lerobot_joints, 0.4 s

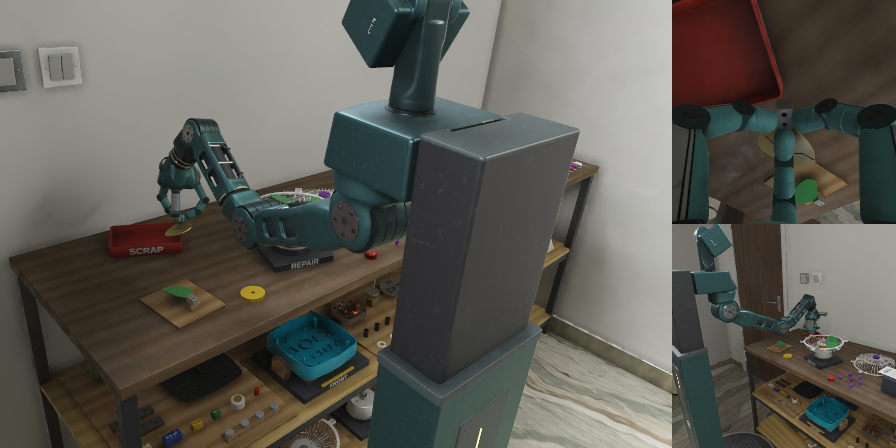R joints 2 58 67 14 -87 162, 690 8 910, 0 0 -100, -94 -34 0, 12, tips 0 -16 137, 14 8 137, -9 5 137. Torso joints 534. Base. Camera -456 582 1530, 65 -62 -44, -66 -75 7
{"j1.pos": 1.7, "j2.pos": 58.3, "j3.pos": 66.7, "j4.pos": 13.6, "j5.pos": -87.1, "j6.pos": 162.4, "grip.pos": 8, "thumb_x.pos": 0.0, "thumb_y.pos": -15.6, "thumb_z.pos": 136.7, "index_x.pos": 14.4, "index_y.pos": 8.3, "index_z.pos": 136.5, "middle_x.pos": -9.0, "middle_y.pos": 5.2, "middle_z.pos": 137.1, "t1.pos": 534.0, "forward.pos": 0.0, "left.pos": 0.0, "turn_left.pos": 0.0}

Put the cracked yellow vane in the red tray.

{"j1.pos": 0.6, "j2.pos": 59.9, "j3.pos": 60.2, "j4.pos": 12.7, "j5.pos": -78.1, "j6.pos": 162.7, "grip.pos": 0, "thumb_x.pos": 0.0, "thumb_y.pos": -6.7, "thumb_z.pos": 129.8, "index_x.pos": 5.4, "index_y.pos": 3.3, "index_z.pos": 130.4, "middle_x.pos": -4.0, "middle_y.pos": 3.2, "middle_z.pos": 134.1, "t1.pos": 534.0, "forward.pos": 0.0, "left.pos": 0.0, "turn_left.pos": 0.0}
